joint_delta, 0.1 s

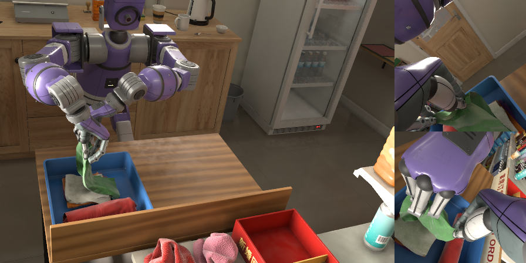R joints 130 30 -81 47 109 -91 -72, 644 -207 194, 9 -19 -98, 1 98 -19, 0, tips 15 40 125, 19 53 126, 4 49 126, -13 47 122. L joints 126 3 -83 66 109 -53 -34, 553 -204 194, 11 -20 -97, 1 98 -20, 0, tips 12 -37 125, 17 -50 125, 4 -52 126, -12 -47 122. Torso joints 338. Base. Camera 1634 -404 927, -75 41 -52, 39 91 16

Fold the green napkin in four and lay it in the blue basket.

R515485487487522498508500t502524490i500485495m501492496r500501499 L512513506505509478501500t505474490i502514494m501508496r500500500 T502 B500500500
